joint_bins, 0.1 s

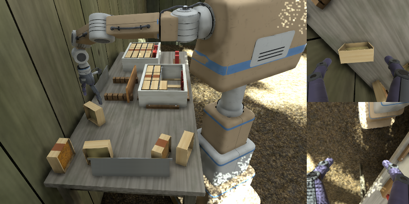R joints 107 47 -115 118 -73 4 78, 339 -312 237, 0 0 -100, 16 99 0, 111, tips 0 -64 146, 0 64 146. L joints 92 60 -124 53 -64 20 111, 362 608 160, 0 -1 -100, -92 -40 1, 121, tips 0 69 146, 0 -69 147. Torso joints 635. Base. Camera -554 661 728, 74 -33 -58, -43 -90 -4

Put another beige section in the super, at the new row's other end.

128 128 128 128 128 128 128 225 128 128 128 128 128 128 121 124 127 119 132 134 127 246 128 128 128 128 128 128 128 128 128 128
